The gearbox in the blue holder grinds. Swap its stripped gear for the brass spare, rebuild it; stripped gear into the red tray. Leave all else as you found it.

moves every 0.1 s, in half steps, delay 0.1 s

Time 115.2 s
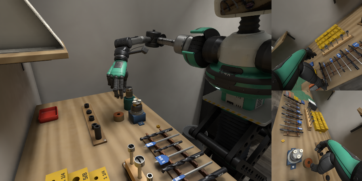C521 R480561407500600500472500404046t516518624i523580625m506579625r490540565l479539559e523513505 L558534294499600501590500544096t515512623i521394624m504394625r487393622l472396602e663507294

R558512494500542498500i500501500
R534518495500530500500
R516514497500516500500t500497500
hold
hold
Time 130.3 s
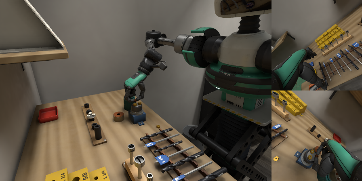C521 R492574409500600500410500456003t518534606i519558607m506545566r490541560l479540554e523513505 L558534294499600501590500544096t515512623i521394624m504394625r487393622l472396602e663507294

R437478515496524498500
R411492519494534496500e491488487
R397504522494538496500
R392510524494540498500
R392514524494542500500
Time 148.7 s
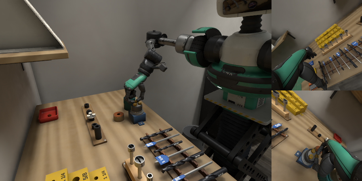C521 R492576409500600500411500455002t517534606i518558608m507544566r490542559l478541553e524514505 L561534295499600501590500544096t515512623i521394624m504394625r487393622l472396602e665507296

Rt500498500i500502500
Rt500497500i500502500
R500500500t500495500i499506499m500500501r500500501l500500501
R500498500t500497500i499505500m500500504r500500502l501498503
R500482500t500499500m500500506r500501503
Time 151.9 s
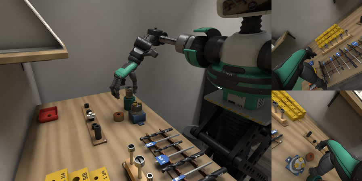C521 R480563408500600500416501445069t515505625i524589626m506590625r490540566l478539559e524510504 L561534295499600501590500544096t515512623i521394624m504394625r487393622l472396602e665507296

R401528489498472502500t500505500i500498500m500498500r500500498l501500499
R403534491500472502500t500503500i500497500m500496500r500500499l501500500
R403534491498472502500i500495500m500495500r500500501
R407538491498474502500t500499500i500500499m500499500r500500501
R419540492498476502500t500505500i500498500m500498500r500500499l500500499
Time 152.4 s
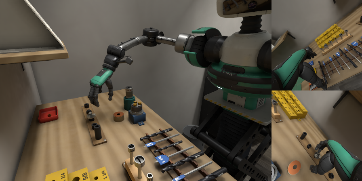C521 R455571406501600500432501427055t515513625i524583625m506582625r490540566l479539559e516510494 L561534295499600501590500544096t515512623i521394624m504394625r487393622l472396602e665507296

R441538492500482502500t500501500m500499500r500501500l500499500
R464530497500486502500t500503500m500497500r500500499
R484518497t500498500m500499500r500500501l500500501
hold
Rm500501500
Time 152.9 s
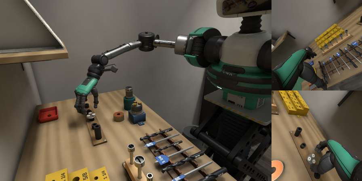C521 R442579404500600500444500417050t515515625i524581625m506580625r490540566l479539559e511515485 L561534295499600501590500544096t515512623i521394624m504394625r487393622l472396602e665507296

hold
hold
R500510502500498500500
R500522504
R500530502
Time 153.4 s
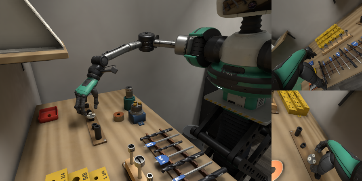C521 R442580404500600500444500417052t515513625i524581625m506580625r490540566l479539560e511516485 L561534295499600501590500544096t515512623i521394624m504394625r487393622l472396602e665507296

R500530500e495506492
R500526500e495504492
R500518500e498502496
hold
hold
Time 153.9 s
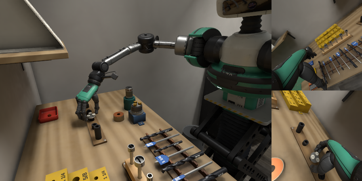C521 R442587404500600500444500417052t515513625i524581625m506580625r490540566l479539560e510517484 L561535295500600501590500544096t515512623i521394624m504394625r487393622l472396602e665507296

hold
Rt500503500i500497500m500497500
Rt500508500i500492500m500491500
Rt500512500i500488500m500488500
Rt500511500i500489500m500490500
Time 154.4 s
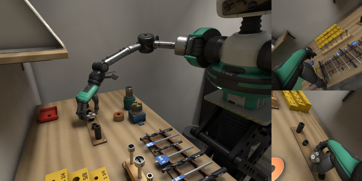C521 R442587404500600500444500417042t515518625i524575626m506574626r490540566l479539560e510517484 L561534295499600501590500544096t515512623i521394624m504394625r487393622l472396602e665508296

Rt500504499i500498499m500498499r500500499l500500499
Rt501507498i499498499m500498499r500500497l500500497
Rt501508498l501500497
Rt501509498i499495499m500496499r500500497
Ri500494499r500500497l501501498
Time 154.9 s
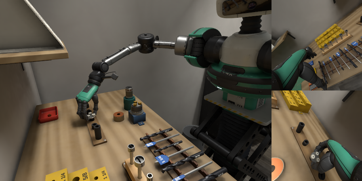C521 R442587404500600500444500417033t515523624i523572625m506570625r490540564l479539557e510518484 L561534295499600501590500544096t515512623i521394624m504394625r487393622l472396602e665508296

Rt500507499r500500497l501500498
Rr500500497l500500498
Rr500500497l500500498
R500494500
R500486500t501509499r500501497l500501498
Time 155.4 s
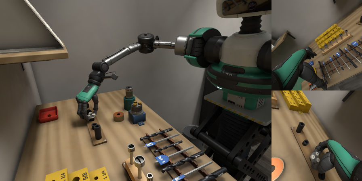C521 R442587404500600500444500417033t515522624i524571625m506570625r491540559l479540554e510518484 L561534295499600501590500544096t515512623i521394624m504394625r487393622l472396602e665508296

R500474500
R502466502
R516456503i499496499r499501499l500501499
R538450503
R563448505
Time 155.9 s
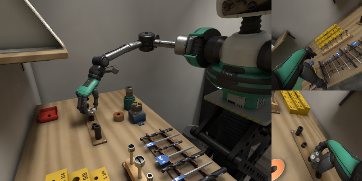C521 R443579405500600500444500417033t515523625i524571625m506570625r490541557l478541552e511515485 L561534295500600501590500544096t515512623i521394624m504394625r487393622l472396602e665508296

R581452506r500502499e530476550
R589456507500498498500
R591460507
R591466507
R591468507
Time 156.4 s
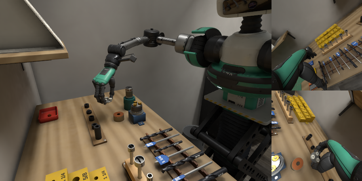C521 R464568406499600500445499417033t515523625i524571625m506570625r490543556l478541551e519511498 L561534295499600501590500544096t515512623i521394624m504394625r487393622l472396602e665507296

R591472507
R589476507
R575486504
R554502504
R530508502
